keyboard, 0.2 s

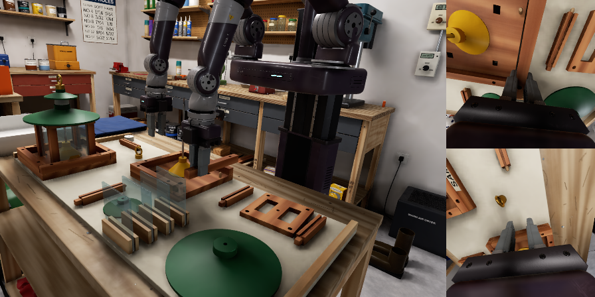R -211 263 949, 0 100 -1, 75 0 66, 27. L -44 282 685, -1 100 -1, 76 0 -65, 18. Base. Camera 1175, 2 31 95, 100 -7 0

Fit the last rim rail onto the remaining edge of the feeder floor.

L> a17 f8 w2 x18
